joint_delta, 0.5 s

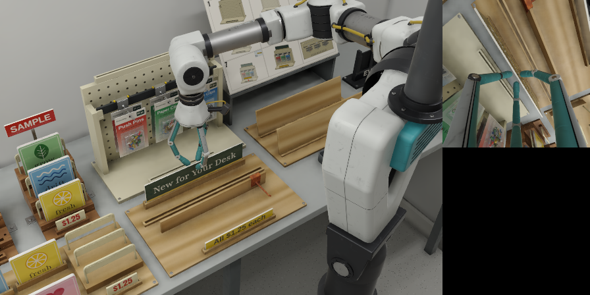R joints 73 35 -89 90 -104 82 133, 509 -88 82, 0 0 -100, -24 97 0, 21, tips 0 -17 199, 14 8 199, -15 9 199. Torso joints 500. Base. Camera -210 652 1048, 48 -57 -66, -76 -65 0

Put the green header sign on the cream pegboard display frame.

R494498498496494493499492t500504500i496498500m504497500 B500500500
